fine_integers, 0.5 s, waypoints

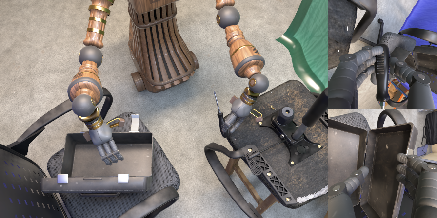R 735 -485 864, 51 12 -85, 86 -13 49, 54, tips 0 -36 145, 23 35 147, 0 35 147, -23 35 147. L 775 -17 736, 22 -60 -77, 32 -70 64, 24, tips 0 22 144, 23 -8 144, 0 -20 147, -23 -19 147. Camera 1212 -431 2043, -43 14 -89, 40 92 -5
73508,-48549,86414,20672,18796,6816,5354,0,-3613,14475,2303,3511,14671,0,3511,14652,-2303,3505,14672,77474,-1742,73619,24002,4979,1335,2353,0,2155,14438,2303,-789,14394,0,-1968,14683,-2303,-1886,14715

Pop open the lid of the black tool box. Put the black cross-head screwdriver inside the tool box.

71478,-35010,83539,17924,25172,10327,5391,0,-3655,14481,2303,3479,14665,0,3503,14646,-2303,3441,14669,73795,-10402,72728,19979,7613,-2381,875,0,885,14023,2303,-800,14390,0,-488,14186,-2303,-1092,14473
